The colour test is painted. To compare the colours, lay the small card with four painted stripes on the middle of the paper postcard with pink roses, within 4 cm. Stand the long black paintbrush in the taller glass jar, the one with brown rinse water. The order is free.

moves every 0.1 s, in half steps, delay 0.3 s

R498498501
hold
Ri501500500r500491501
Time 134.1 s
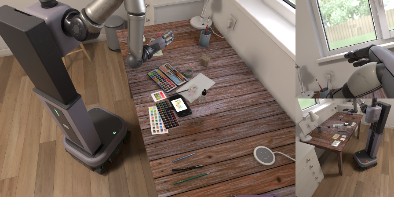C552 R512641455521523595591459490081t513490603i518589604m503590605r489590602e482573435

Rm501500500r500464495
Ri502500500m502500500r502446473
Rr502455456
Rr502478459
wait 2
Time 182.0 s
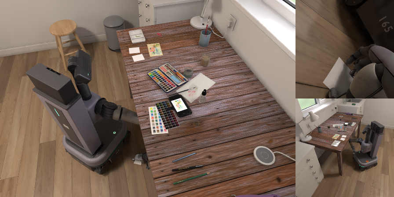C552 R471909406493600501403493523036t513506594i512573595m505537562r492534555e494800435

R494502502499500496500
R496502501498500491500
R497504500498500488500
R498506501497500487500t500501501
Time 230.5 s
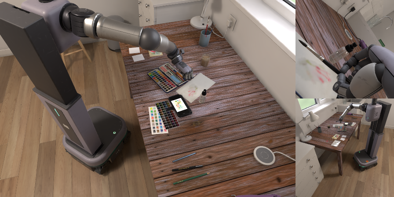C552 R552704444520594473562467429000t515530590i516544592m506538554r492536548e497623424

R542466553466462494500
R544466555466460494500
R545464553466460494500
R546464555466460494500
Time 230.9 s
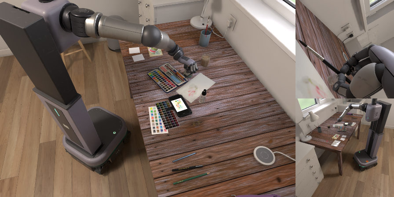C552 R559699452530587460573452451000t515530590i516544592m506538554r492536548e499624430

R546466555466460497500
R546468555466460497500
R546468555467460499500
R545468553467460499500e501504520
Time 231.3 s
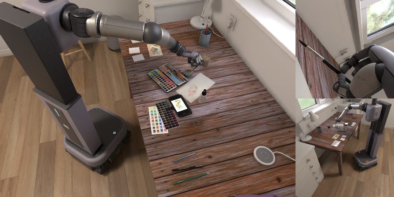C552 R566694460542578453580444478000t515530590i516544592m506538554r492536548e499624436

R544468552467460499500
R544472552466460500500
R543474550466460500500
R541474549466462500500
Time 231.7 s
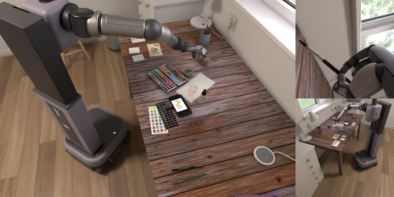C552 R574689468552569450581441503000t515530590i516544592m506538554r492536548e499623440

R540474547466462500500
R536478546464462501500
R534480540463462503500
R529482538463464503500
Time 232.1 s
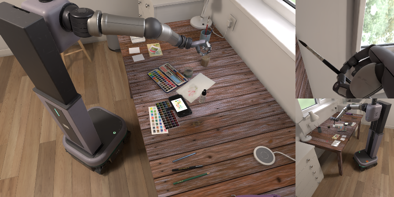C552 R582684477564559451576445534000t515530590i516544592m506538554r492536548e499623443

R528484534462464501500
R524488532462464501500
R520490527462464501500
R515492524463466503500
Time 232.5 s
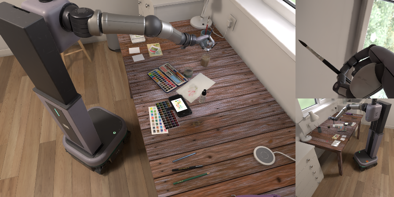C552 R588681484573550454567456559000t515530590i516544592m506538554r492536548e499622446

R511496517464470501500
R508498512470474502500
R504498507477480501500
R501498504
